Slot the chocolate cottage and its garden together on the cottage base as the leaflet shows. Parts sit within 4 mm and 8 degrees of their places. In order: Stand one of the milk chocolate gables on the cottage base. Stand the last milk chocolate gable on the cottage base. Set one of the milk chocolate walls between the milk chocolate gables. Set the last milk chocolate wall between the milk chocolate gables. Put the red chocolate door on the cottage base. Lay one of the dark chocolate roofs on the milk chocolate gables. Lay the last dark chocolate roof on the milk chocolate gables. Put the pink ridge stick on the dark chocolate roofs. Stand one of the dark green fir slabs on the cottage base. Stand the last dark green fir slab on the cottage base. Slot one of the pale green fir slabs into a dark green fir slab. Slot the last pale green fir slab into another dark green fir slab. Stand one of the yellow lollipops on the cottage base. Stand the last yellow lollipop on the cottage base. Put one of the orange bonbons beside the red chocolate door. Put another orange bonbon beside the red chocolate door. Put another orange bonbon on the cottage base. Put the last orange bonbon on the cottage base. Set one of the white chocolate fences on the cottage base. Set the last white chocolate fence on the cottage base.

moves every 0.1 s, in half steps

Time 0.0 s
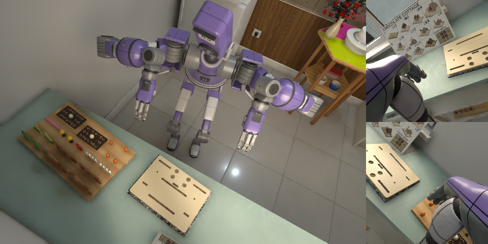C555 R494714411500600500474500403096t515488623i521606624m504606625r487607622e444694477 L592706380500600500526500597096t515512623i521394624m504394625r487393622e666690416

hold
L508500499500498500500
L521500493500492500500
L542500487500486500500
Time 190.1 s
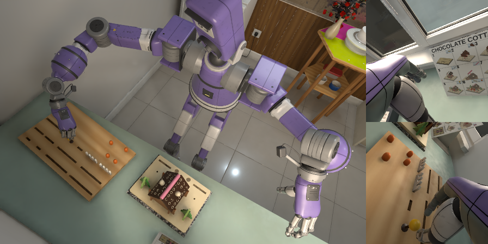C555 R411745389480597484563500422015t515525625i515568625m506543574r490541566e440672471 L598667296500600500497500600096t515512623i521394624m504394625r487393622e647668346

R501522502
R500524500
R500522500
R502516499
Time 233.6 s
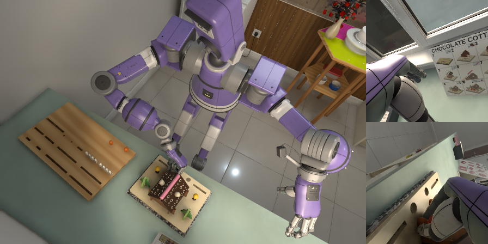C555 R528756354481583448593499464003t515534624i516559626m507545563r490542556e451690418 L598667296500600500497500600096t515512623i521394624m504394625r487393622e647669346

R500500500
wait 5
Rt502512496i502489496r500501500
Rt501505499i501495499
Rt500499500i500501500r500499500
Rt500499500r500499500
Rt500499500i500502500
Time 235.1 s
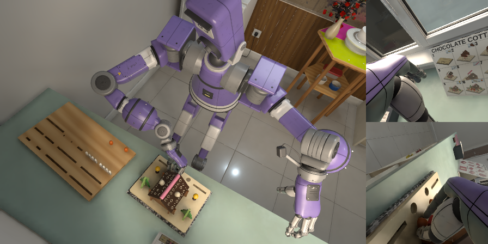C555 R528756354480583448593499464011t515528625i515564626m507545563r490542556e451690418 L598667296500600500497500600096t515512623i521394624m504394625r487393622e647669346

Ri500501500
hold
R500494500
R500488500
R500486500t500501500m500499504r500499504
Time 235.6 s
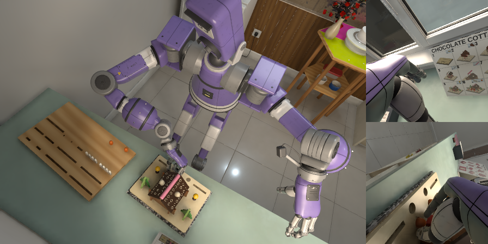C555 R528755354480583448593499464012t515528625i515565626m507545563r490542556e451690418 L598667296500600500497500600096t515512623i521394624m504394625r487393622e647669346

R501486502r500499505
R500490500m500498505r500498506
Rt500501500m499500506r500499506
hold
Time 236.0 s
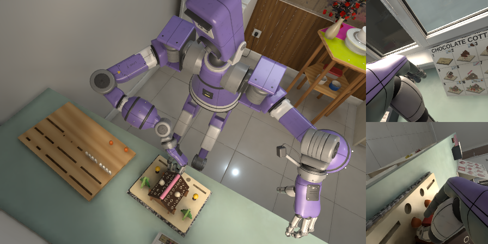C555 R528753354480583448593499464010t515528625i515565626m507543568r490540562e451688417 L598667296500600500497500600096t515512623i521394624m504394625r487393622e647669346

Rm500501504
Rr500500501
R500490500m500500502
R498474501
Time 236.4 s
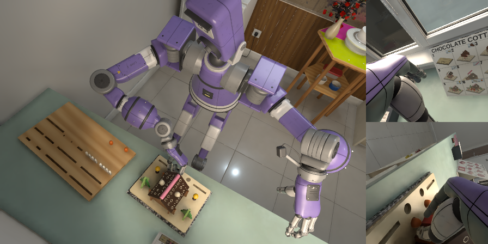C555 R528752354481583448593499464010t515529625i515565626m507544573r490540566e450688417 L598667296500600500497500600096t515512623i521394624m504394625r487393622e647669346

R494454502502500499500
R488436507504502498500m500500501
R469432515506504498500
R448436526509506496500
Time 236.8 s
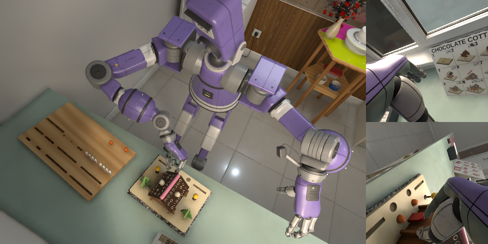C555 R524740355481585450593499462010t515529625i515565626m506543574r490540566e447678420 L598667296500600500497500600096t515512623i521394624m504394625r487393622e647669346

R428462536513510495500e466434566
R417492541515512494500
R412514543517512493500
R415526541516512491500
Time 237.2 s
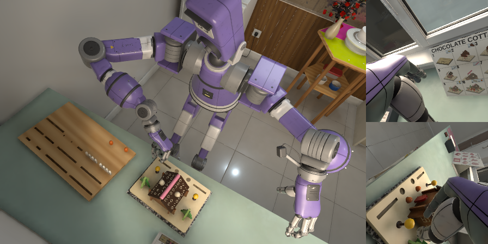C555 R507736364481590461589499455010t515529625i515565626m506543574r490540566e440667437 L598667296500600500497500600096t515512623i521394624m504394625r487393622e647669346

R417532541516512491500
R415534541517512493500e492490570
R413534540515512494500e496506573
R417534541514512492500e500524574
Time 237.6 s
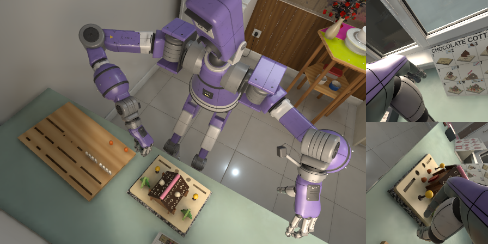C555 R488744373484595473585500447010t515529625i515565626m506543574r490540566e438666453 L598667296500600500497500600096t515512623i521394624m504394625r487393622e647669346

R427532539514510492500e503522559
R434526534512508493500
R451518522508506494500
R467512516506504498500
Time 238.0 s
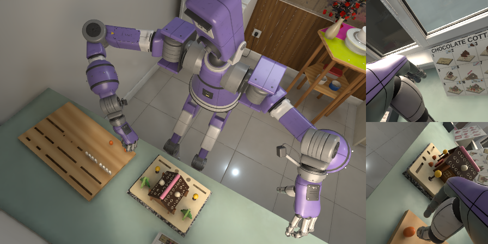C555 R474749381488598482581499442010t515529625i515565626m506543574r490540566e438669464 L598667296500600500497500600096t515512623i521394624m504394625r487393622e647669346

R484508509
hold
hold
R503510501
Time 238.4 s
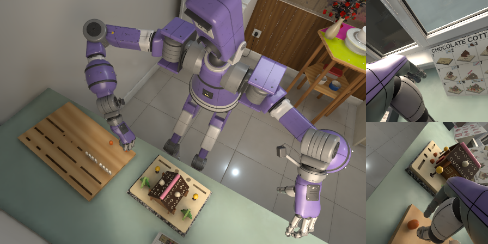C555 R472750382488598483581500441010t515529625i515565626m506543574r490540566e438669465 L598667296500600500497500600096t515512623i521394624m504394625r487393622e647669346

R503522503
R503526503
R503524501
R500514500
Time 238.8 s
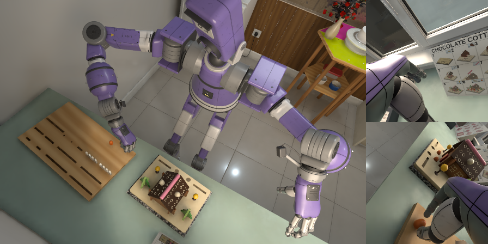C555 R473755382487598483581500441010t515529625i515565626m506543574r490540566e438671463 L598667296500600500497500600096t515512623i521394624m504394625r487393622e647669346

R500506500
hold
Rt500504500i500495500
Rt500506500i501493500
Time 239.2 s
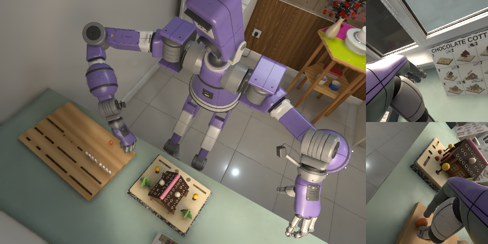C555 R473756382487598483581500441008t515530625i515564626m506543574r490540566e438671463 L598667296500600500497500600096t515512623i521394624m504394625r487393622e647669346

Rt500506500i501493500
Rt500502499
Rt501506498i501493498m500500499
Rt501511496i502489495m500500497r500500497
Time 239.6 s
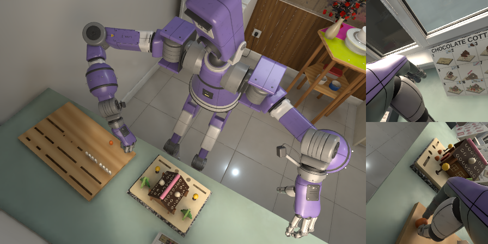C555 R473756382487598483581500441004t515532625i516559626m506543574r490540566e438671463 L598667296500600500497500600096t515512623i521394624m504394625r487393622e647669346

Rt501515495i502486494
R500494500i502487495m500500497r500500497
R500490500m500500497r500500497
R500490500t502513496m500500497
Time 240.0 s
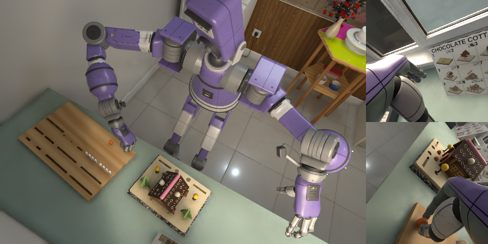C555 R473755382487598483581500441002t515534624i516559625m507544570r490540562e438671464 L598667296500600500497500600096t515512623i521394624m504394625r487393622e647669346

R500492500m500500497r500500497
R500494500
Rm500500497r500501497
hold
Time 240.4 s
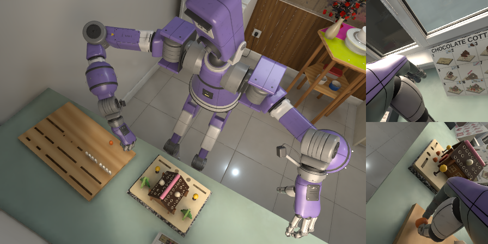C555 R473754382487598483581500441003t515534624i516559625m507544567r490540558e438670464 L598667296500600500497500600096t515512623i521394624m504394625r487393622e647669346

Rm500500497r500501498
R502498499
R509490496
R520478492m500501498r500502499
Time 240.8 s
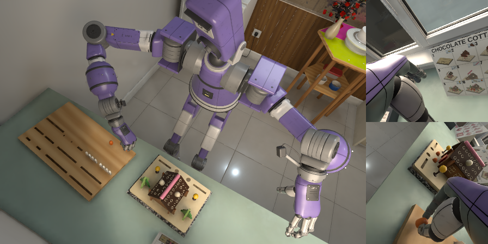C555 R474753382487598483581500441003t515534624i516559625m507544564r490541557e438670464 L598667296500600500497500600096t515512623i521394624m504394625r487393622e647669346

R542470481e496486476
R565466469e495484452
R582466462e497488434
R591468458
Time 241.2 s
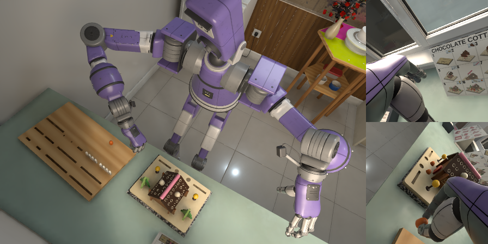C555 R487746376487598483581500441003t515534624i516559625m507545562r490543556e438667454 L598667296500600500497500600096t515512623i521394624m504394625r487393622e647669346

R594470459
R595468459500502500500
R595470457
R597470456e527502398
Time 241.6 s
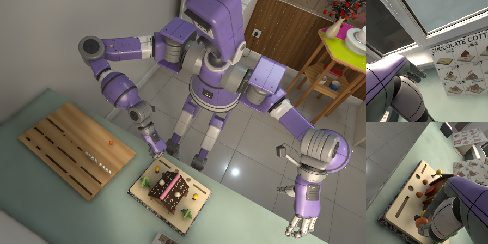C555 R505740368487598483581501441003t515534624i516559625m507545562r490543556e440669435 L598667296500600500497500600096t515512623i521394624m504394625r487393622e647669346

R595470457
R595472457
R595482457
R597496458e561512406
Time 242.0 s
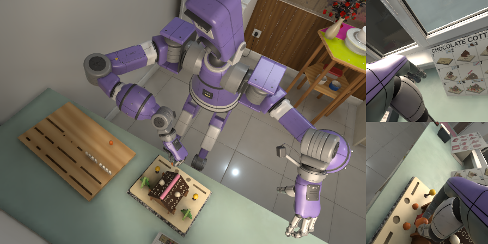C555 R528734358487598484580501441003t515534624i516559625m507545562r490543556e450670413 L598667296500600500497500600096t515512623i521394624m504394625r487393622e647669345

R588526462498498501500
R571556468
R545572479
R521576489
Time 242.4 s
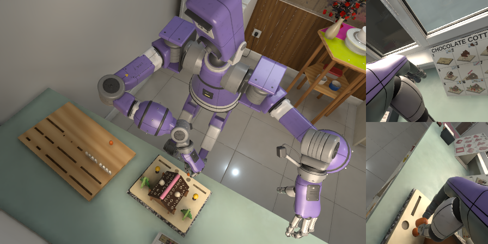C555 R544743351487598483581501441003t515534624i516559625m507545562r490543556e462679399 L598667296500600500497500600096t515512623i521394624m504394625r487393622e647669346

R507562497
R503540501e507524501
R498520501
Rt503513496
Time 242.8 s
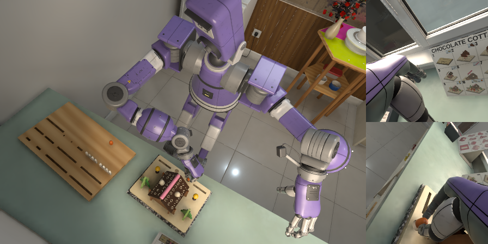C555 R546753351487598483581501441003t515534624i516559625m507545562r490543556e465685399 L598667296500600500497500600096t515512623i521394624m504394625r487393622e647669346

hold
hold
R500502500
R498506501500502500500
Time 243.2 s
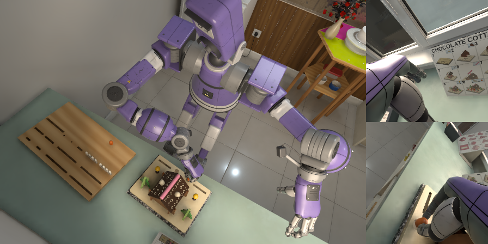C555 R545753351487598483581501441003t516534624i516559625m507545562r490543556e464685399 L598667296500600500497500600096t515512623i521394624m504394625r487393622e647669346

R498508501
R498508501
R500508500
R500508500
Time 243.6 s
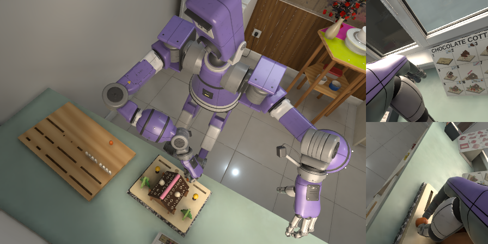C555 R545755351487598483580501441003t516534624i516559625m507545562r490543556e465687399 L598667296500600500497500600096t515512623i521394624m504394625r487393622e647669346

R500508500
R500508500
R500500500
hold
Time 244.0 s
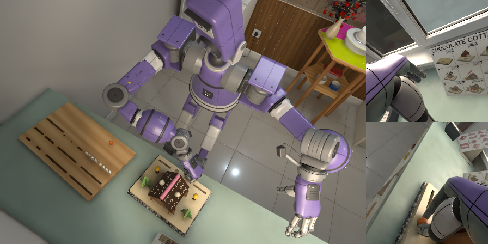C555 R545756351487598483580501441003t516533624i516559625m507545562r490543556e465687399 L598667296500600500497500600096t515512623i521394624m504394625r487393622e647669346

hold
hold
hold
hold
Rt501512496i502489496
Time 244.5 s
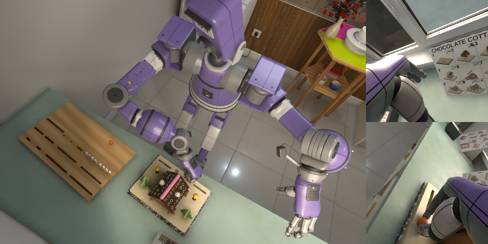C555 R545756351487598483580501441003t516533624i516559625m507545562r490543556e465687399 L598667296500600500497500600096t515512623i521394624m504394625r487393622e647669346

Rt501506499i501495499
Rt500499500i500501500
Rt500499500
Rt500499500i499502500
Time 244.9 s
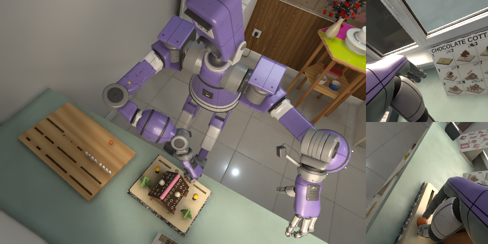C555 R545756351487598483580501441006t516532625i516560626m507545562r490543556e465687399 L598667296500600500497500600096t515512623i521394624m504394625r487393622e647669346

Rt500498500i499502500
Rt500497500i499503500
Ri500503500
Rt500499500i500503500
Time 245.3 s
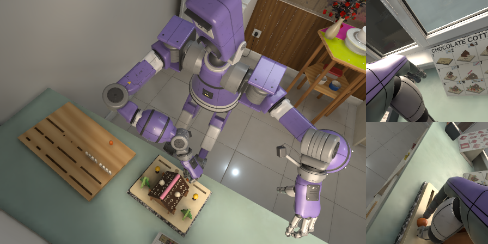C555 R545756351487598483580501441010t516529625i515562625m507545562r490543556e465687399 L598667296500600500497500600096t515512623i521394624m504394625r487393622e647669346

hold
hold
R500496500
R500488500
R500484500m500500502r500499503
